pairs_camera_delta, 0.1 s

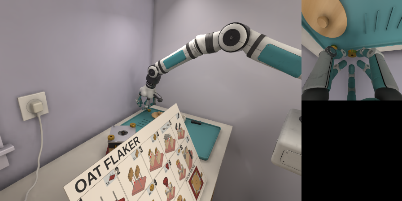R -45 27 1052, -29 75 60, -94 -33 -4, 31, tips 0 -28 146, 28 -5 147, 13 18 144, -13 17 144, -21 -7 144. Base. Camera 1259, 4 -93 -36

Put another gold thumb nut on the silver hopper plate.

position x=-2 y=-2 z=-53 rotation rx=-0.6 ry=-10.4 rz=-9.4 grip=-3 thumb thumb_x=+0 thumb_y=+5 thumb_z=-2 index index_x=-6 index_y=-4 index_z=-2 middle middle_x=+0 middle_y=+0 middle_z=+0 ring ring_x=+0 ring_y=+0 ring_z=+0 little little_x=+0 little_y=+0 little_z=+0
